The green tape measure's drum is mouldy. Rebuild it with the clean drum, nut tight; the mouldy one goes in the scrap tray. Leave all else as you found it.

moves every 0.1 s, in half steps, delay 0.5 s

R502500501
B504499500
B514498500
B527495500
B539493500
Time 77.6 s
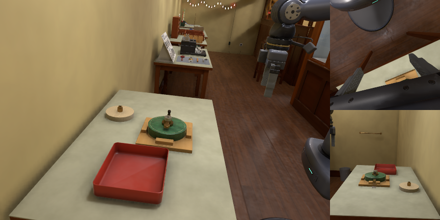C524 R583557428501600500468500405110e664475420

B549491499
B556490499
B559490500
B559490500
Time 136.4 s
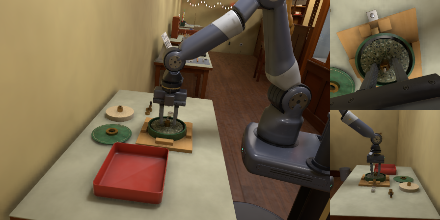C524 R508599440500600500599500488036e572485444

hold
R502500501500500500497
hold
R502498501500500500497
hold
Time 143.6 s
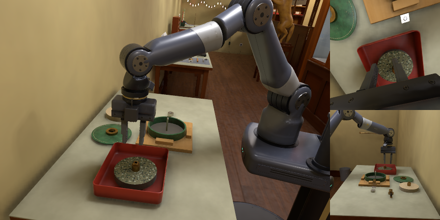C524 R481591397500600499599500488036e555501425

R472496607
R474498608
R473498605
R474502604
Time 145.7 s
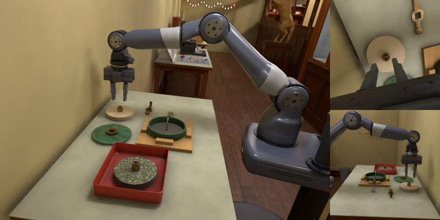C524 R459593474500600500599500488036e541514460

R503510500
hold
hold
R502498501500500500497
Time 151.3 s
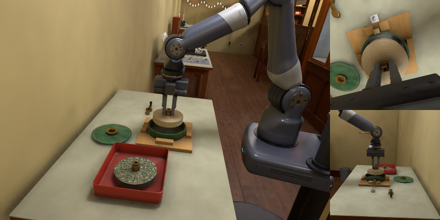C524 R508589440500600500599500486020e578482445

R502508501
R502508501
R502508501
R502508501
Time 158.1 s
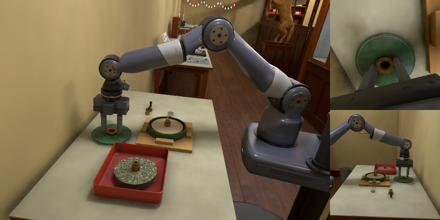C524 R459607434499600500599501488041e538517441

R599444512
R602456512
R605462514
R600474513
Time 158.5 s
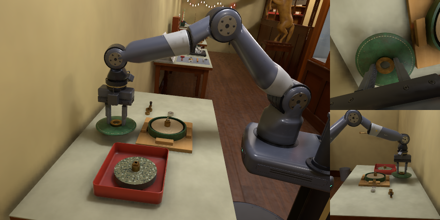C524 R465597435499600500599501488041e543510441

R592486512498502499500
R577500511
R561510509
R536518505
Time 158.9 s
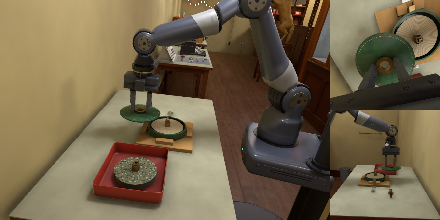C524 R486585437499600500599501488041e561492443

R520520503
R509514502
hold
hold
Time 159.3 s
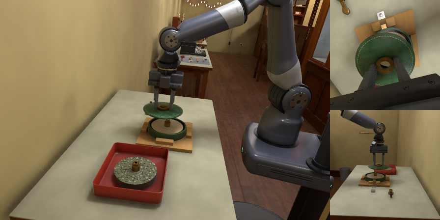C524 R505584440499600500599501487041e577483444

hold
R502500501
R500502503
R500506503
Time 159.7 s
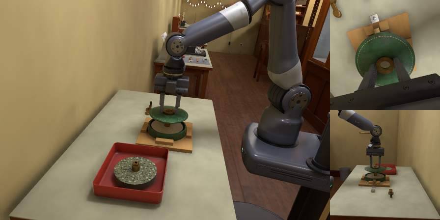C524 R509587440500600500599500487041e579482445

R502508501
R502508501
R502508501
R502508501
R500508500
R500508500
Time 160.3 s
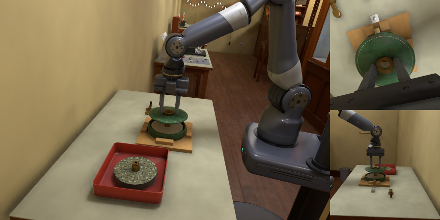C524 R508588440500600500599500487041e579482445

R502510501
R502510501
R502508501
R502508501
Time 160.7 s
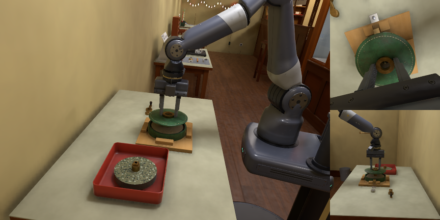C524 R509590440500600500599500487041e578483445

R502508501
R502510501
R502510501
R502508501
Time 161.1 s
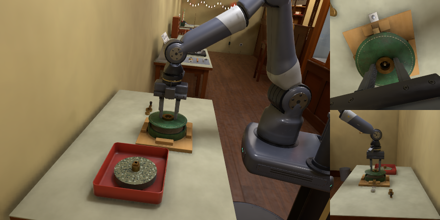C524 R508593440500600500599500487041e576483444

R502508501
R502510501
R503510500
R503506500
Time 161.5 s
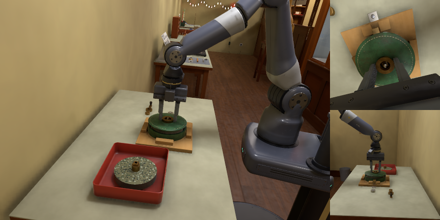C524 R508595440500600500599500487041e575484444

hold
hold
R502498501
hold
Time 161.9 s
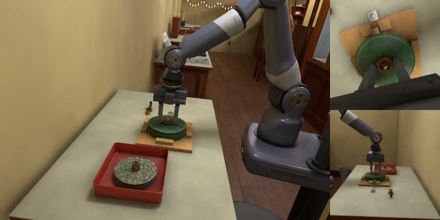C524 R508598440500600500599500487041e573485444

hold
hold
R502498501500500500513
hold
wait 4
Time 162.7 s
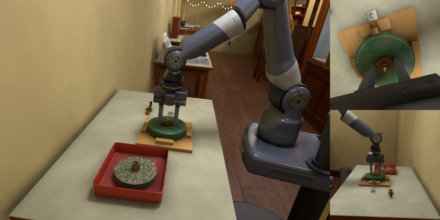C524 R508598440500600500599500487041e573485444

R502480501500500500492
R502458504
R498448516
R490450533
R477466563
R471486588
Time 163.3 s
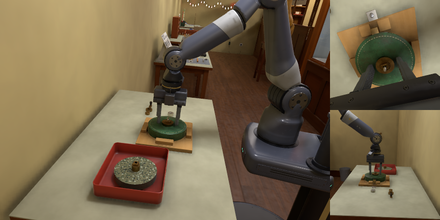C524 R509598440500600500599500487054e573485444

R467502600
R467510600
R465514599
R466518597
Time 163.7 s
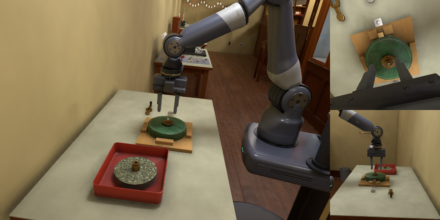C524 R507587445500600500599500487046e578483446

R471522588
R475524576
R480526560
R485526546
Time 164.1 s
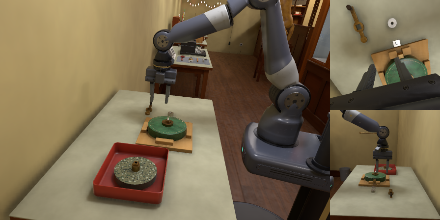C524 R499588466500600499599500487046e572486453

R491524531
R495520516502500501500
R500512507
R502502501
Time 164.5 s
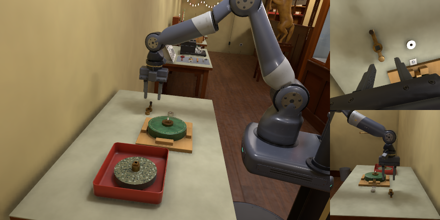C524 R492593485500600499599500487046e564492462

hold
hold
hold
hold
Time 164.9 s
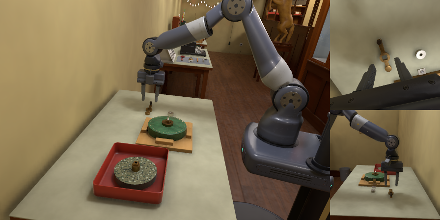C524 R490599491500600500599500487046e559496466

hold
R501498498
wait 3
R502516501
R502532501500502500500
R503540502
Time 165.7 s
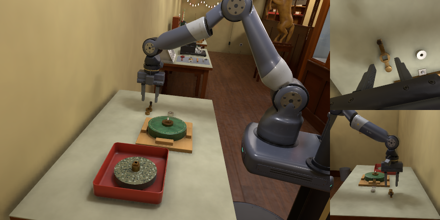C524 R490599490500600500599500487046e559496466

R503536502
R502530501
R500522500
R501510498
R503502500
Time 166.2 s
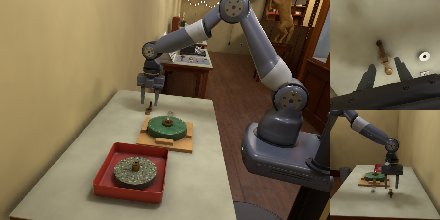C524 R490603490500600500599500486046e558498467

hold
hold
R502498501500500500460
R502498501500500500460
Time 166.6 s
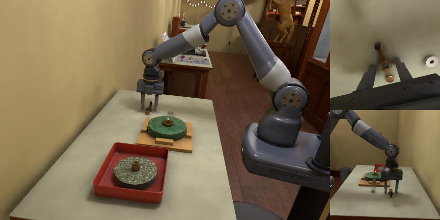C524 R490610491500600500599500486046e555501468

R503498500500500500460
R503498500500500500466
hold
hold
hold
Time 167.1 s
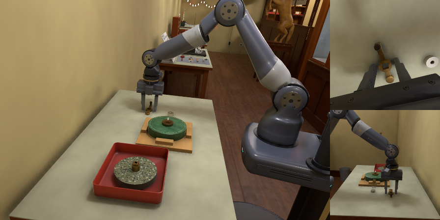C524 R490610491500600500599500486038e555501468

hold
R502478497
R504458491
R513440470
R521434448
R527438428
R531450419
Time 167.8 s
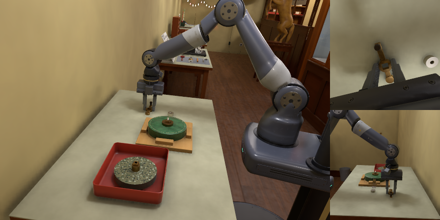C524 R490609491500600500599500486029e555501468

R534460413500498500500
R535468411
R535474411
R535480411498500499500
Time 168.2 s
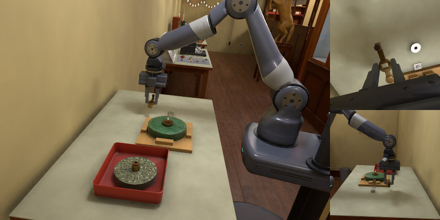C524 R493597482500600500599500486029e561494463

R531488419
R529494429
R523500442
R518508453
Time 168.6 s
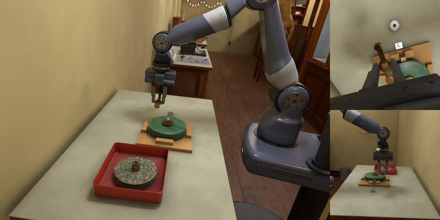C524 R500589463500600501599501487029e571486454

R513514470
R508514483
R505508494
hold
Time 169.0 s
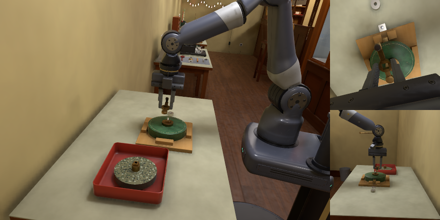C524 R506587446500600501599500487029e578483447

hold
hold
hold
R500500503
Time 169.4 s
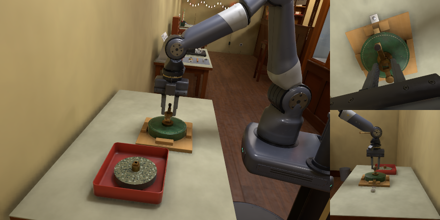C524 R509590440500600500599500487029e578482444

hold
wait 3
R500502503
R500506503
R502508501
